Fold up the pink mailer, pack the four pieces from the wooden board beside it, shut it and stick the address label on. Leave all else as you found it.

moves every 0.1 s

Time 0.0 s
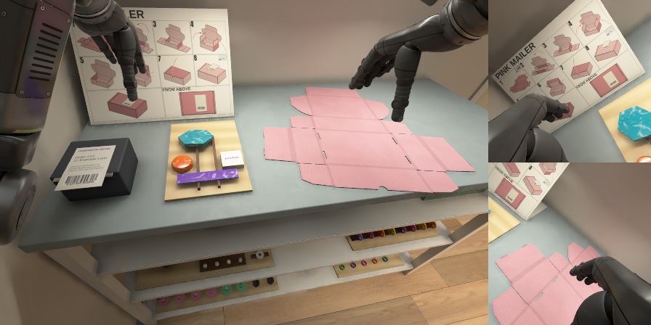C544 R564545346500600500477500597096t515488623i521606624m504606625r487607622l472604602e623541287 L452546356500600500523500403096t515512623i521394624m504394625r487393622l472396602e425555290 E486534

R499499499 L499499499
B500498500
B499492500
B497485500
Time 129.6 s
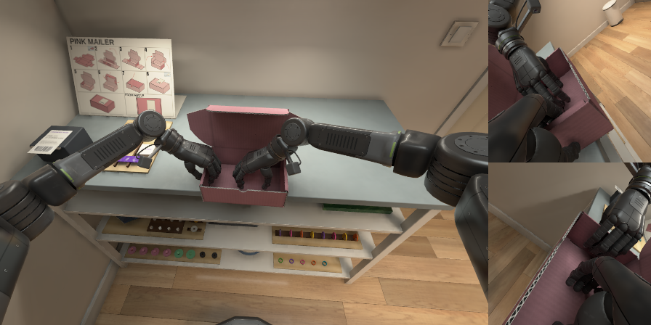C546 R510632356500600497400500507053t516515624i521584625m504583624r488588622l473589609e590562310 L474629359513599500401513508004t516461622i521443624m504442623r488438620l473439609e402582300 E502545

Lt503471485i499515494m500507498r500501500l500501500
Lt504469484i499516493r500501500
Lt504468483i499517493m501508497r500502500
L504496500500500500500t504467482i499518492m501509496l500501500
L505498500501500504500t505466481i499519492r500502500
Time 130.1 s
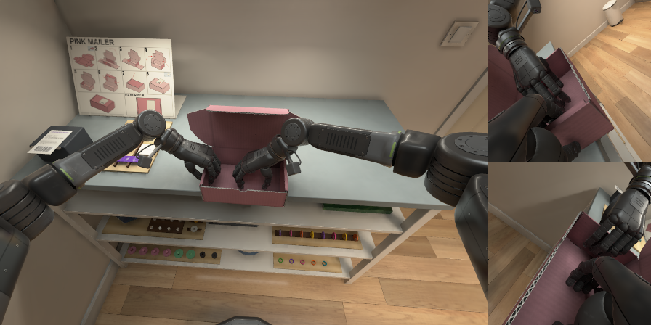C546 R510632356500600497400500507053t516515624i521584625m504583624r488588622l473589609e590563310 L474628359512599500401512508004t516461623i523443624m505442624r488440620l473439609e403581300 E502545

L505500500501500509500t505464480i497520491m500510496r500502500l500502500
L505502499501500512500
L505504499500500511500t504462477r500502500
L503504498500501507500t503460476i490519490r500503499l500502500
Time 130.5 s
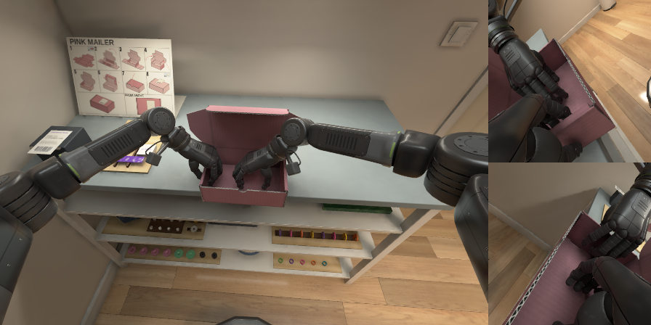C546 R509632356500600498400500507053t516516624i521584625m504583624r488588622l473589609e590563311 L474629359499600501400498507003t518463623i529445624m505444624r488442620l473441609e404579303 E502545

L502504498
hold
hold
R505515496t499492500 Li497520491l500502500
R504504491t499491500l500501500
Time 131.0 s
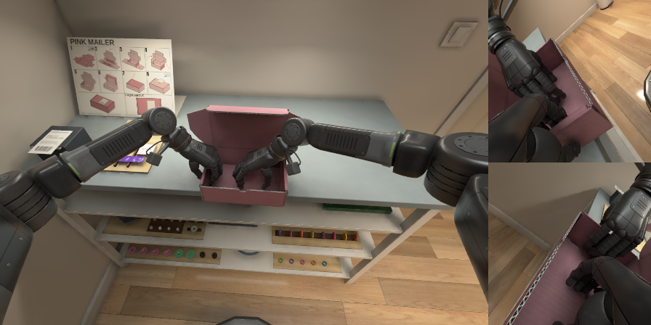C546 R510632356500600498400500507053t516516624i521584625m504583624r488588622l473589609e590563311 L474629359498600502400498508003t515462623i522444624m504443624r487442620l472442609e405578304 E502545

R503490485t499490500i500504500m500505501r500501500
R501469484t500492500i500503500m500504501r500502500l500502499e512479497 Ll501502499
R498449488499500501500i500503500m500503500e509469498
R497443488499502501500e510467496
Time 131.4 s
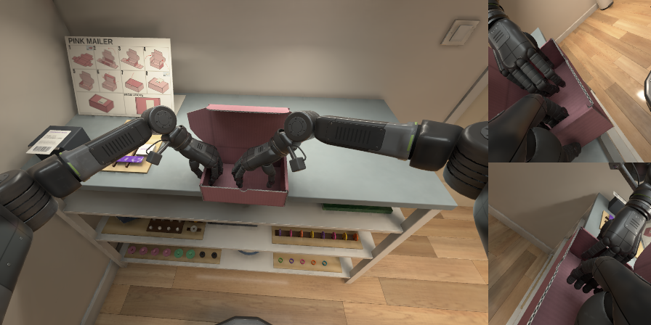C546 R509621350500600496400500507068t515505624i521588625m504589625r488589622l473588609e594555308 L474628359498600501400498508003t516462623i525444624m504443624r487443620l473443609e404578303 E502545

R495448488500505501500t500501500i500499500m500499500r500499500l499502500e509468495 Li495521489
R493466490502510502500
R491482492504515503500
R490495493505518504500 Li498520491l502501500
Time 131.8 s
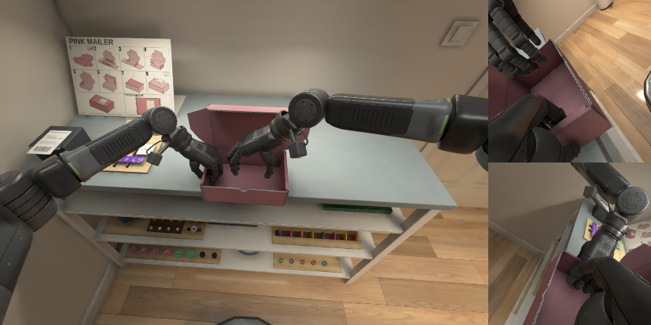C546 R506606347497600499402497520067t515506624i521588625m504588625r488589622l472590609e598544306 L474629359498600501400498509003t515462623i520444624m504443624r487443620l472443609e404578303 E502545

R490498494506519504500
R490501493506519504500
R490501492506519504500t500501500i500499500r500498500l500498500e497492500 Li494522489m500508496l500501499
R489502492506518504500t500502500i500498500m500498500e500512502 Le501502500
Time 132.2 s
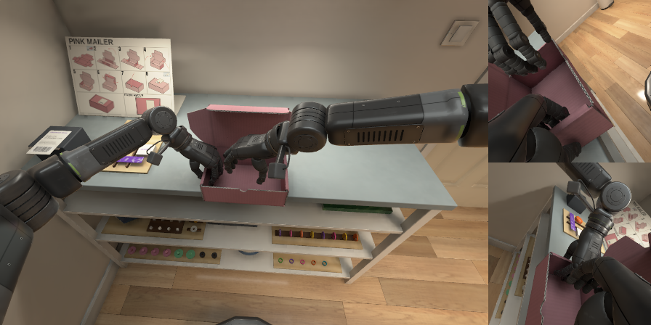C546 R502607344493599509411490544066t515506624i521587625m504588625r488588622l472589609e597536305 L474629359498600502400498508003t516462623i525444625m504443624r488443620l474443609e404578303 E502545

R490502493506519504500
R490502495506519504500t500501500 Lt506461477i498521490m501509496l501501500
R489502495507519504500
R489503495507519504500
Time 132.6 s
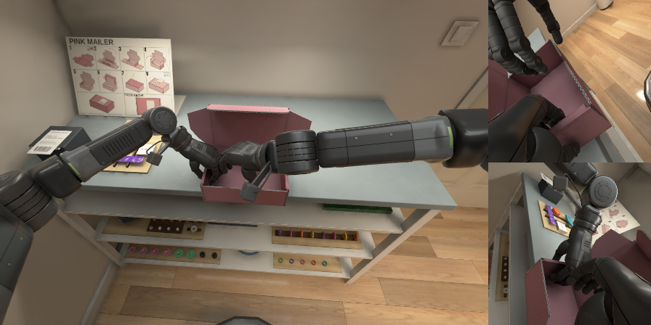C546 R498608343492598520426481565063t515508624i521586625m504586625r488587622l472588609e596546307 L474629359498600501400498509003t515461623i519443625m504443624r487442620l473443609e404578303 E502545

R489502494507519504500t500501500i500499500r500498500l500499500 Li501519491
R489502494507519504500t500506500i500497500m500499500
R489502494507519504500t500501500i500499500e474520510
R489503494506519504500m500499500e470518510
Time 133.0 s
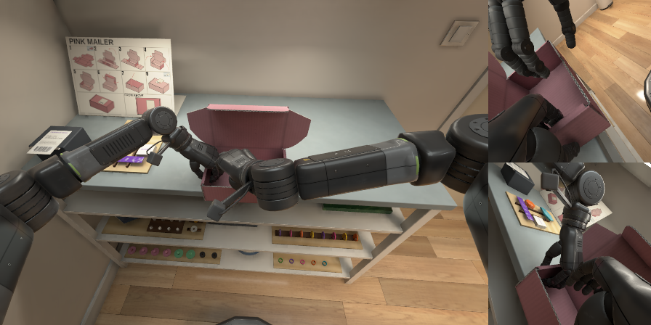C546 R493609341493595531448470580059t515511624i521584625m504585625r488585622l473587609e588556311 L474629359498600501400498509003t515461623i517443624m505443624r487442620l473443609e404578303 E502545

R489502494506518504500e467517509 Li503519492l499501500
R489503494506518504500e465519508
R489503494507519504500t500502500i500497500m500497500r500498500l500497500e462517507
R489503494507519503500t500505500m500499500 Li500521490l499502500
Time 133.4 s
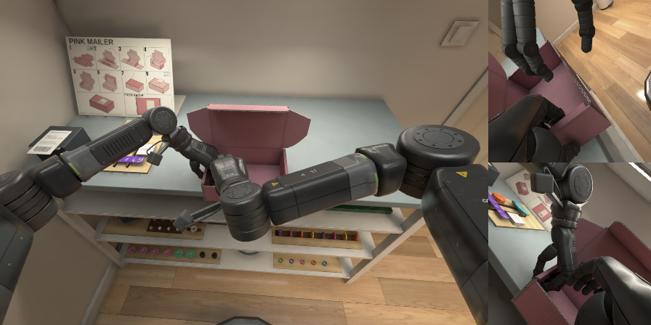C546 R488610339496591540472460587060t515509624i521584625m504584625r488584622l473586609e574563314 L474629359498600502400498509003t515460623i520442625m505442624r487442620l473443609e405578303 E502545

R489502494507519503500t501515499i500492500m500496500r500498500
R489503494506518503500t500504500i500498500m500499500
R489502494506518503500t500497500i500501500m500499500
R491502494505516503500
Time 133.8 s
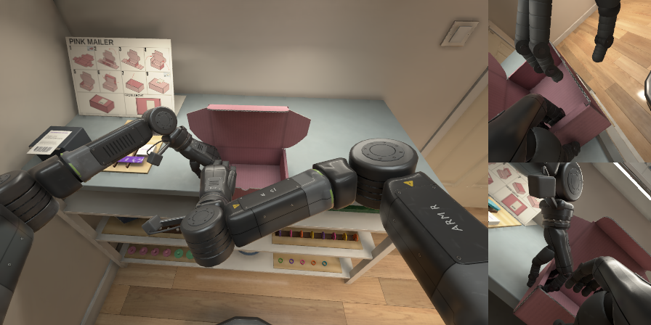C546 R485611338503588547494453588047t515518624i521579625m504582625r488583622l473584609e558571314 L474629359498600502400498509003t516460623i520442625m505442624r487442620l472444609e405578303 E502545

R492502495505513503500e470506497
R493502495504511502500e463467503
R496500497503508501500e469456505
R500498500e485474502
